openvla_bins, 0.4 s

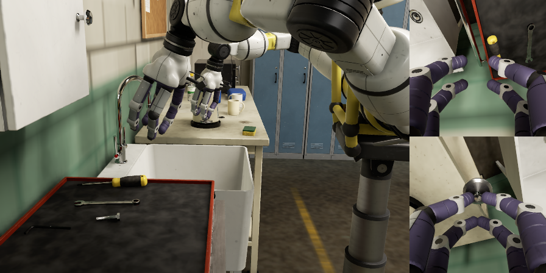R -16 -117 2041, -25 90 35, -43 22 -87, 13, tips 29 -19 233, 29 20 234, -29 9 233, -29 -10 233. L -163 -33 1177, -36 86 36, -32 25 -91, 44, tips 29 35 234, 29 -35 235, -29 -35 234, -29 35 235. Camera 1414, 1 -96 -26

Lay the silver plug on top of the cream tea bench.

144 130 197 128 142 131 0 128 128 128 128 128 128 128 128 128 128 128 128 128 128 128 128 128 128 54 128 128 128 128 128 128 128 128 128 128 128 128
